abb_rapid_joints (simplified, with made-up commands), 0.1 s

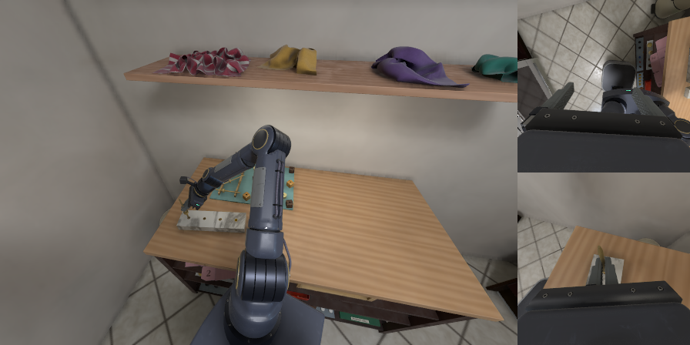R joints 63 39 37 103 15 23 -94, 512 -342 921, 55 44 -71, 62 -78 0, 5. L joints -12 3 6 77 -20 105 13, 371 246 1284, 0 0 -100, 0 -100 0, 110. Torso joints 557. Base. Head -64 43. Camera 8 -75 1576, 32 -65 -69, -90 -44 0
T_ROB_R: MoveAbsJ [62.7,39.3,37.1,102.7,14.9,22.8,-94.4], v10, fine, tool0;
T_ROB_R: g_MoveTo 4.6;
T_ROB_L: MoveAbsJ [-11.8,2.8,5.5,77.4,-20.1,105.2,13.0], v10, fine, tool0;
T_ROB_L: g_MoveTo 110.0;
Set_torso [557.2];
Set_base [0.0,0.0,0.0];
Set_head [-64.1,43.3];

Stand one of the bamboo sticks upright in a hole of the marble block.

T_ROB_R: MoveAbsJ [62.9,40.2,37.0,102.7,14.7,22.2,-94.8], v40, fine, tool0;
T_ROB_R: g_MoveTo 0.0;
